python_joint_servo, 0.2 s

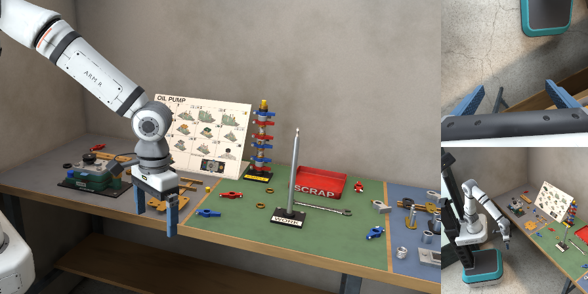R joints 46 14 116 0 50 -46, 366 -315 1000, 0 0 -100, 0 100 0, 110. Torso joints 483. Base. Camera -59 -962 1459, 64 68 -35, 73 -68 3
arm.servo_j([0.800, 0.241, 2.032, 0.000, 0.868, -0.801])
arm.gripper.move(0.110)
torso.move(0.483)
base.move(0.000, 0.000, 0.000)

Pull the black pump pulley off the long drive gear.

arm.servo_j([0.800, 0.242, 2.032, 0.000, 0.868, -0.800])
base.move(0.040, 0.000, -0.014)
